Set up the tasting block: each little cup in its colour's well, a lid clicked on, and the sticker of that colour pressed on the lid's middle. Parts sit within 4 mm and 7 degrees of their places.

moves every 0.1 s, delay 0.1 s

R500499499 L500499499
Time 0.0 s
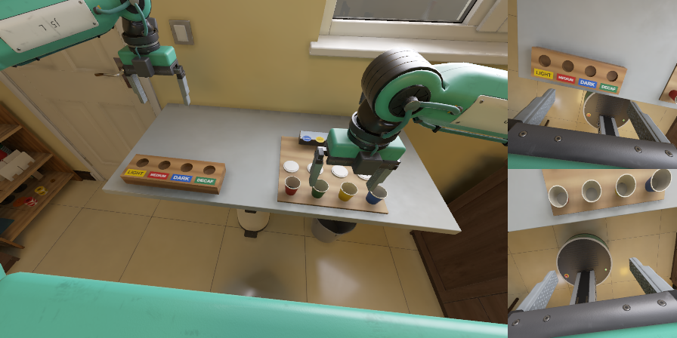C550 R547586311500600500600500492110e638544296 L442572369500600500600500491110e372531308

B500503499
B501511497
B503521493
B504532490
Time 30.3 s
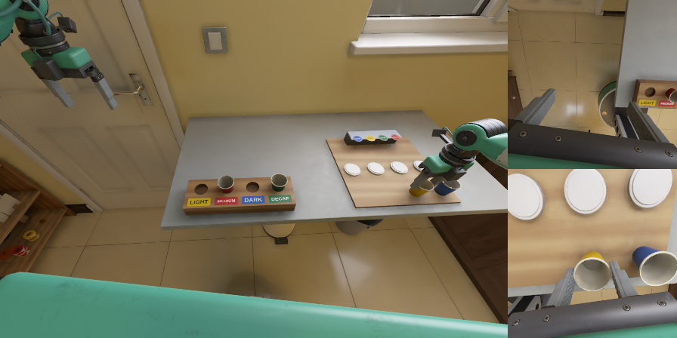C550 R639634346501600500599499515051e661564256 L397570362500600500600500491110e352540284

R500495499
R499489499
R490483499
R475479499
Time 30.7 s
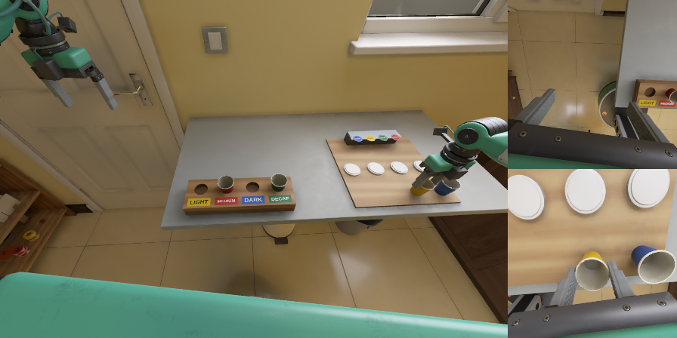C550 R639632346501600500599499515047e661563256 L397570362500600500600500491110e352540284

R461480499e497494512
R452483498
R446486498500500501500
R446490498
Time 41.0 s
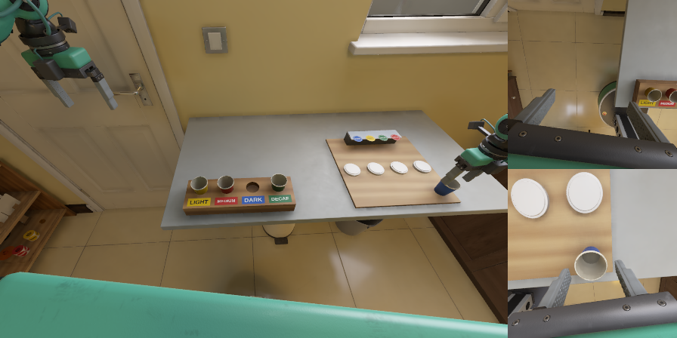C550 R662628347500600500599500515068e661562254 L397570362500600500600500491110e352540284

R497499500
hold
hold
hold
R500505499
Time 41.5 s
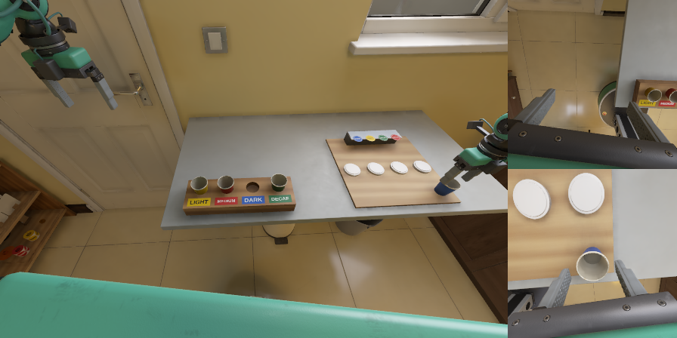C550 R662628347501600500599500516068e661562255 L397570362500600500600500491110e352540284

R500511499e499500504
R500513499
R500512499
R499508499
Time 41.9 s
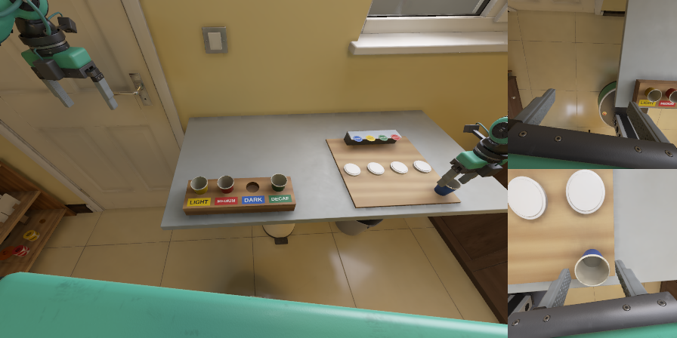C550 R662632347500600500599500515068e661562255 L397570362500600500600500491110e352540284

hold
hold
R500498499500500500478
hold
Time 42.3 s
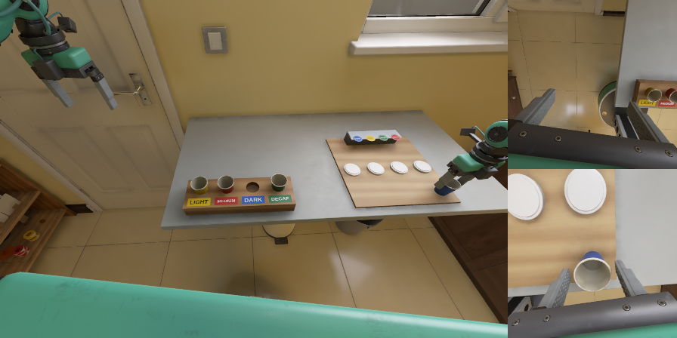C550 R662635347500600499599500515068e661563255 L397570362500600500600500491110e352540284

hold
hold
R499498499
R498493499
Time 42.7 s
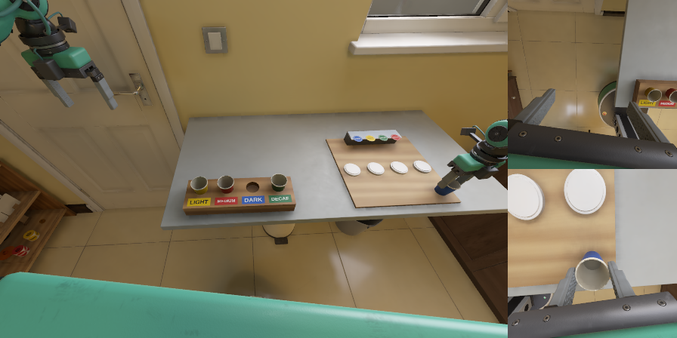C550 R662634347500600499599500515047e661562256 L397570362500600500600500491110e352540284

R494488499
R478486498
R462485498
R452487499
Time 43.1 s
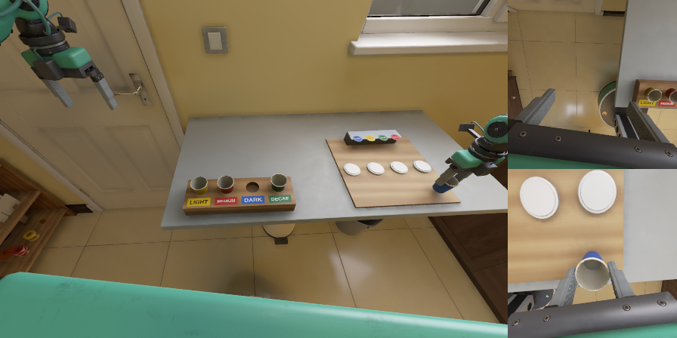C550 R653629347501600500599499515047e661561255 L397570362500600500600500491110e352540284

R447488499
R445489499e497496512
R446490499
R444490499
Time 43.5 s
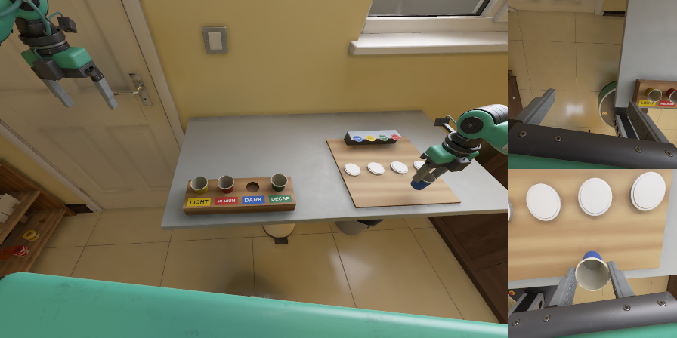C550 R632625347501600500599499515047e660561257 L397570362500600500600500491110e352540284

R444491499
R445491499500500501500
R445491499e490499526
R445490498e487497530
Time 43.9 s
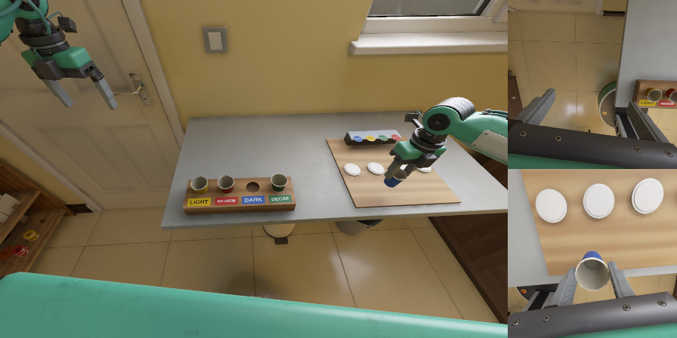C550 R608621346501600500599499515047e658561266 L397570362500600500600500491110e352540284

R445490498e485498532
R446491499
R445491499
R445490498
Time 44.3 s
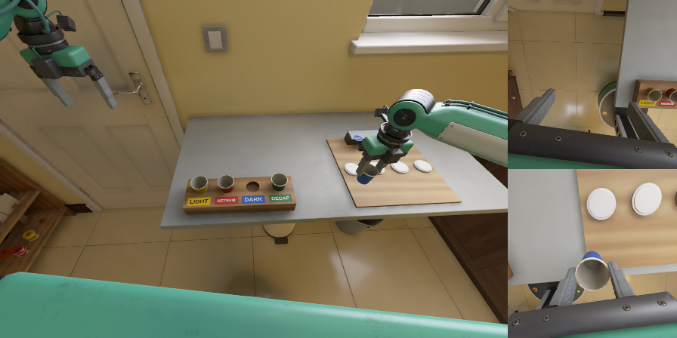C550 R581616345501600500599499515047e649559282 L397569362500600500600500491110e352540284

R445491498
R445491498e473496536
R445491498
R446491499
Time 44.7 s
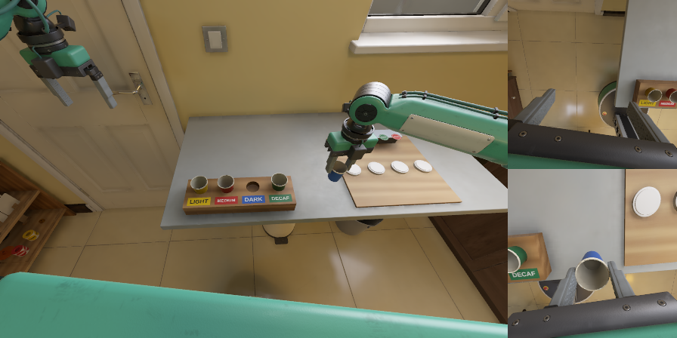C550 R560612345501600500599499515047e641559294 L397569361500600500600500491110e352540284

R446491499
R446491498
R445492498e459497531
R446494498e456497529
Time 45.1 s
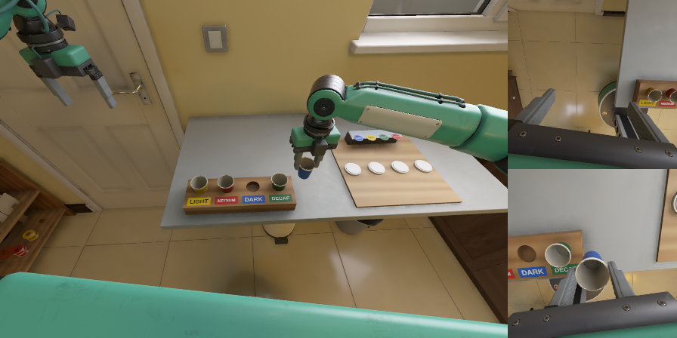C550 R536609344501600500599499515047e625558309 L397569361500600500600500491110e352540283

R446497498e456497526
R447503498
R449508498
R458519498
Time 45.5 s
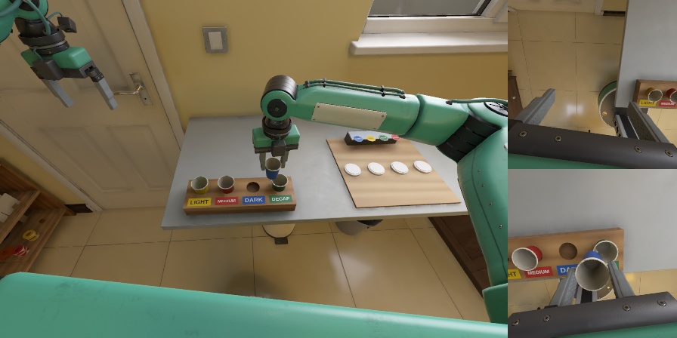C550 R509611343501600499599499515047e600558323 L397570361500600500600500491110e352540283

R468526498
R483525499
R496517499
R501508499
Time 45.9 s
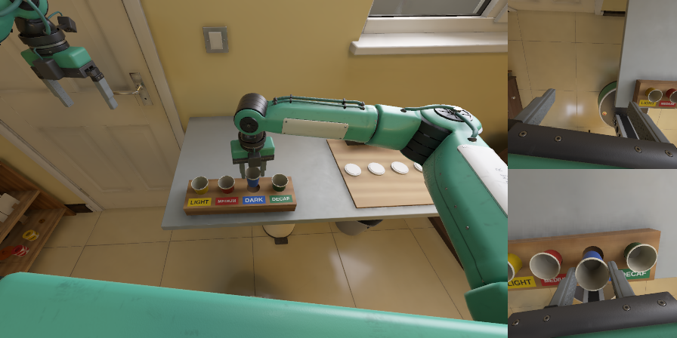C550 R500620343501600500599499515047e591563325 L398570361500600500600500491110e353540283

hold
R501499499
hold
hold
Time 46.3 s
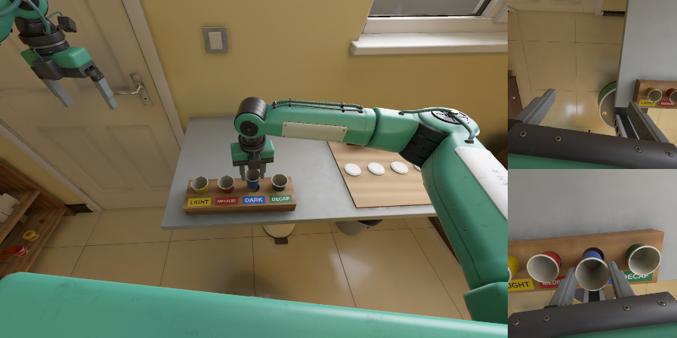C550 R500621343501600500599499515047e591564325 L397570361500600500600500491110e352540283

hold
R502500499
R503500498
hold
hold
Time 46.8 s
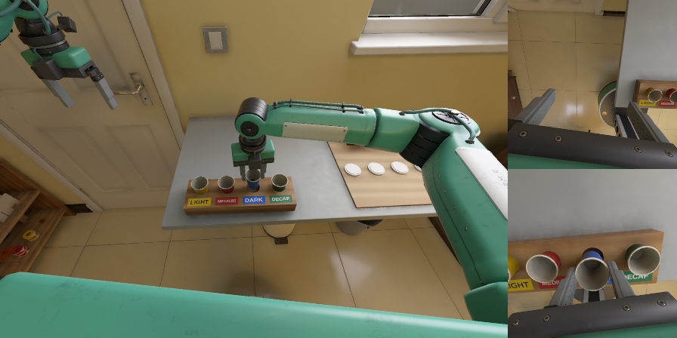C550 R500622343501600500599499515047e592565325 L397570361500600500600500491110e352540283

hold
R501503499
R501507499
R501512499
R501514499e498505500
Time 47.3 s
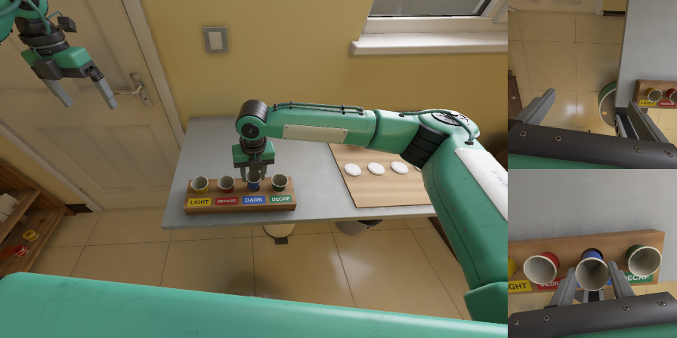C550 R501623343501600500599499515047e592565325 L397570361500600500600500491110e352540283

R500512499
R500508500
R501505499
R501502499500501500515
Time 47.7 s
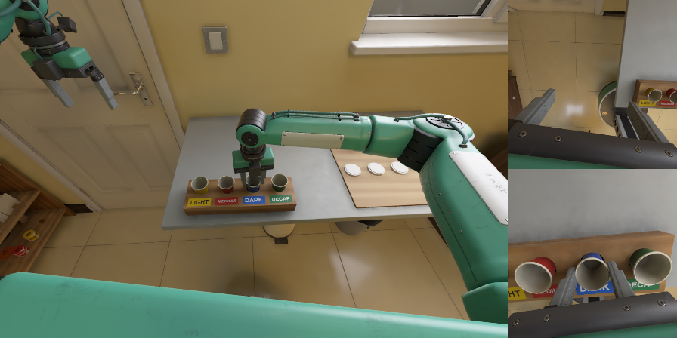C550 R500629343501600500599499515047e591568325 L397570361500600500600500491110e352540283

hold
hold
hold
hold
hold
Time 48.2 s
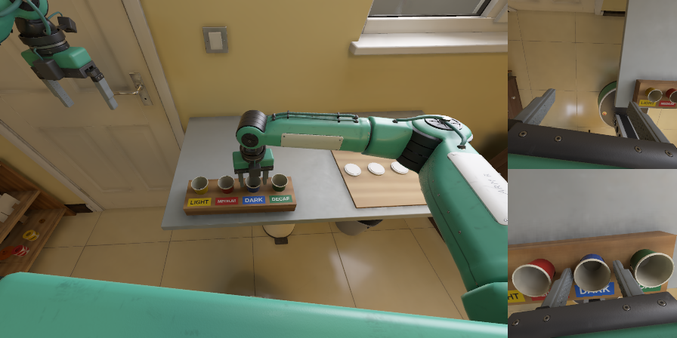C550 R500630343501600500599499514062e591568325 L397570361500600500600500491110e352540283

R501493498
R502484499
R505471500
R512464502
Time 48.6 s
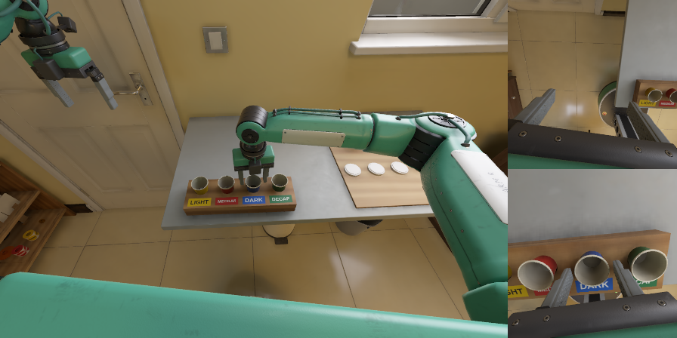C550 R501625343501600500599499514062e592567325 L397570361500600500600500491110e352540283

R528475506
R544493511500499500503e537495487
R552505513e539500484
R553510514e538504482
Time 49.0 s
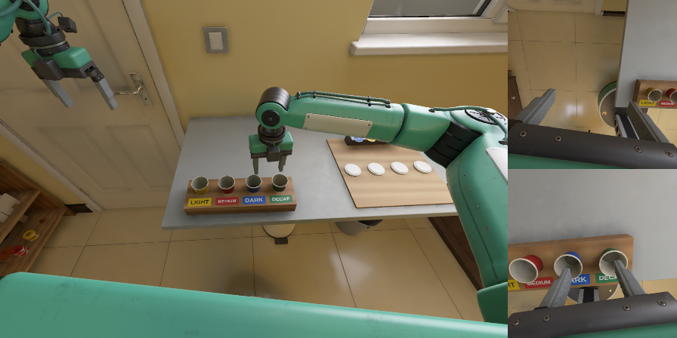C550 R515618347501600500599499515065e602562322 L398571361500600500600500491110e352540283

R553512513e538504480
R553511513
R552511513
R552512513500500500503
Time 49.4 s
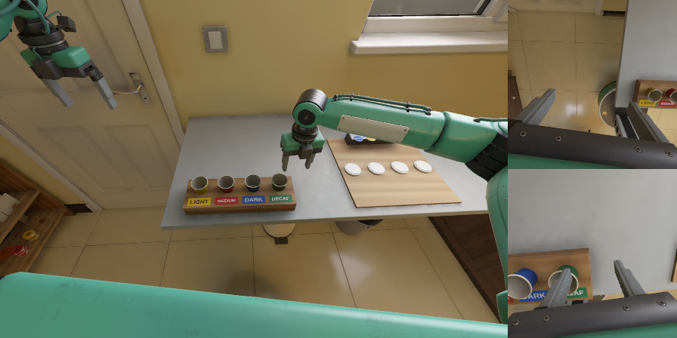C550 R537622354501600499599500515065e618562313 L397570361500600500600500491110e352540283

R553512514
R553511514e525501479
R552511513
R552511513
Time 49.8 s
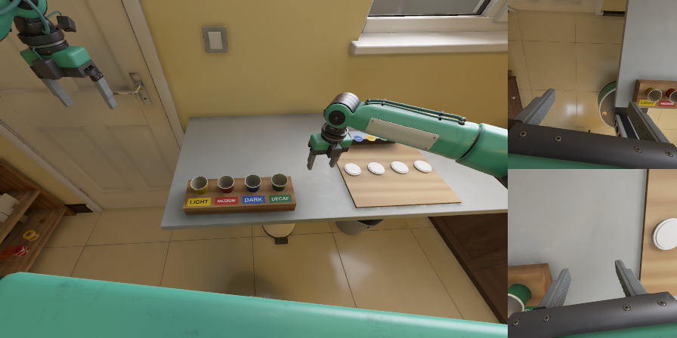C550 R562628361500600499599500516068e633564301 L397570361500600500600500491110e352540283

R553512513
R551511513501500500503
R547512512e511502487
R541512510e506500493
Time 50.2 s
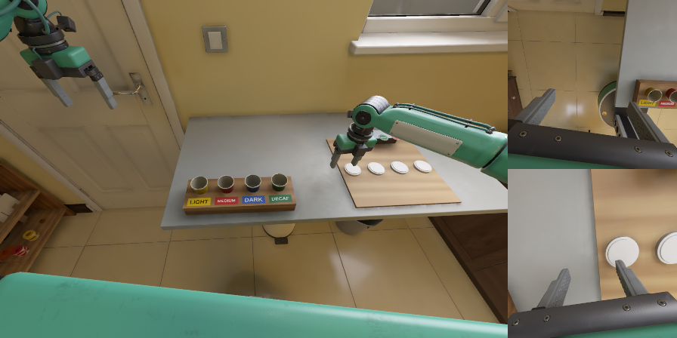C550 R582633367500600500599500515071e639566295 L397570361500600500600500491110e352540283

R528510507
R515509502
R506505500
hold
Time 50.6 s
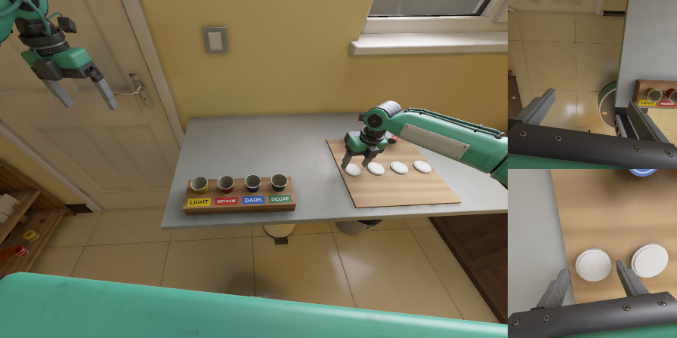C550 R592638370500600500599500516071e642567292 L397570361500600500600500491110e352540283

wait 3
R499500499
hold
hold
R500499499
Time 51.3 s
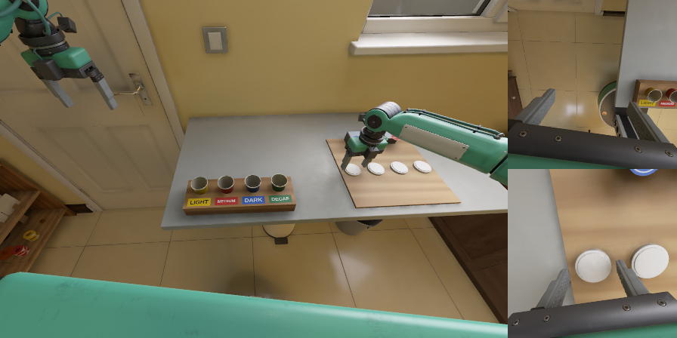C550 R592639370500600500599500515071e642567292 L397570361500600500600500491110e352540283

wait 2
R501503499
R501508498
R501510498
R501508498
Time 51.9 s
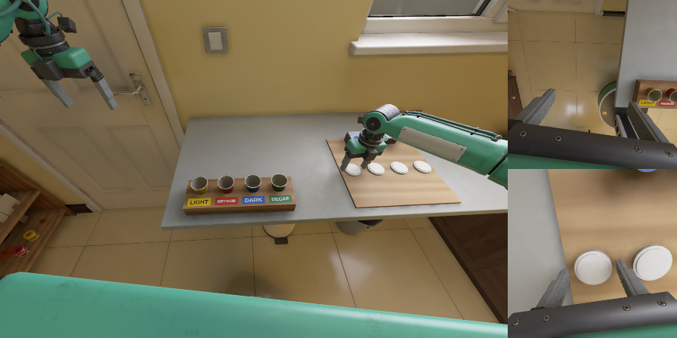C550 R592641370500600500599500515071e641568292 L397570361500600500600500491110e352540283

R501504498
hold
hold
hold
R500500499500500500485
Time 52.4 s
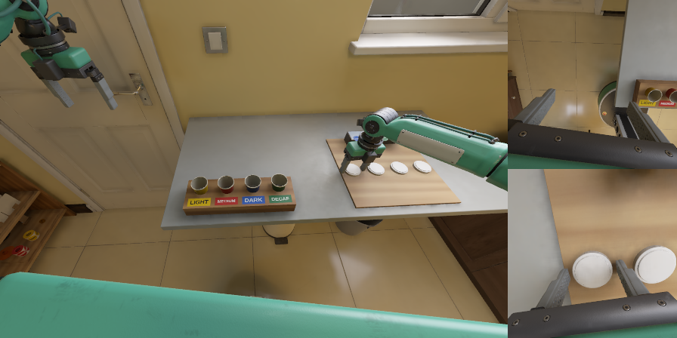C550 R593643369500600500599500515071e641569292 L397570361500600500600500491110e352540283

hold
hold
hold
R500496499
R500489499
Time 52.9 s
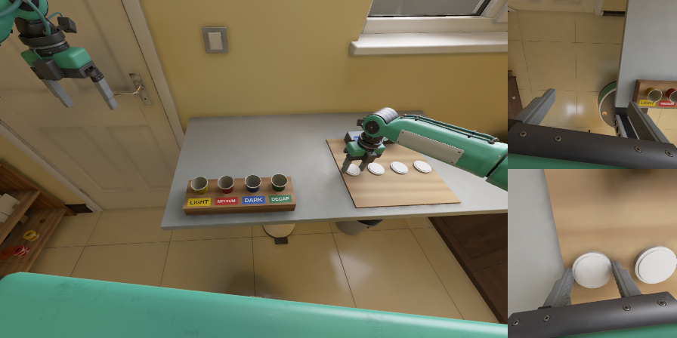C550 R592643370500600500599500515058e641569292 L397570361500600500600500491110e352540283

R495479498
R486468496
R474465494
R461470491e489487515
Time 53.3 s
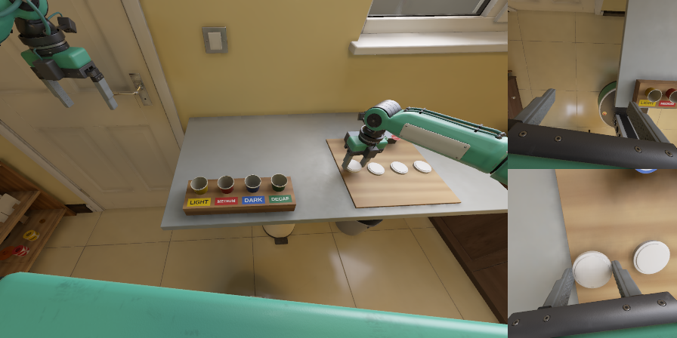C550 R590635369500600500599500515058e641567292 L397570361500600500600500491110e352540283

R452479489
R448484489
R447489489
R447493489
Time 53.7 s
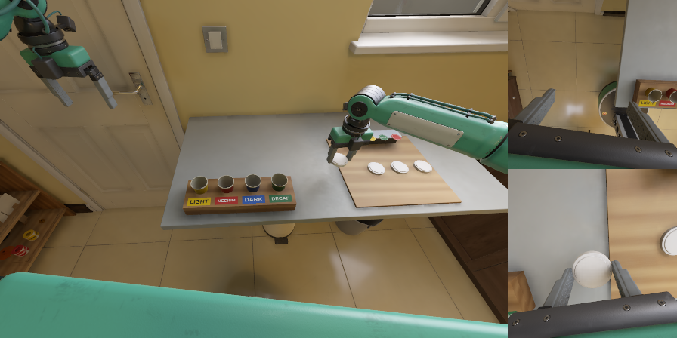C550 R570624365501600500599499515058e636562299 L397570361500600500600500491110e352540283

R447496488e474500523
R447497488e472499523
R447497488e469501523
R447498487e466501523
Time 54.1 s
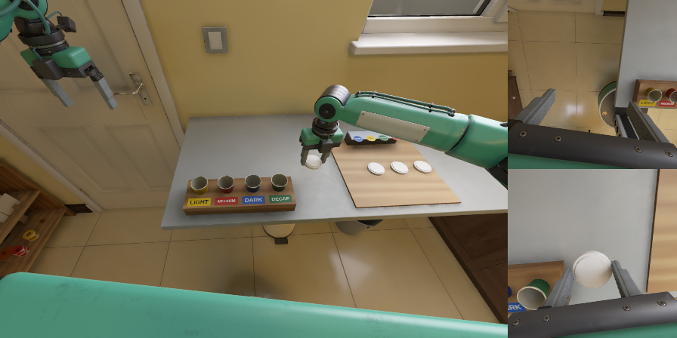C550 R546622360501600500599499515058e624562309 L397570361500600500600500491110e352540283

R447497488
R447497488
R446497488
R447498488
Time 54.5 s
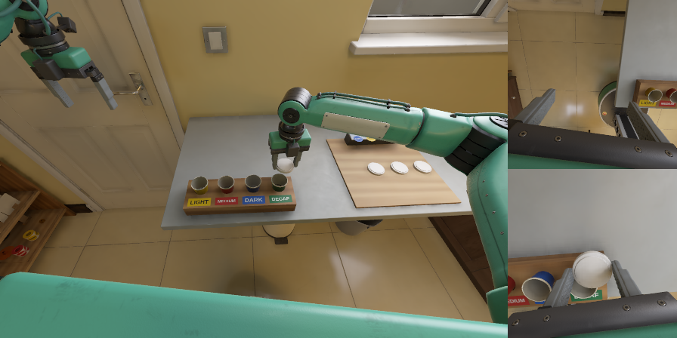C550 R523621354501600500599499515058e609563319 L397570361500600500600500491110e352540283

R448498488e456500516
R448497488e454500514
R448497488e452500512
R448498487e453501509
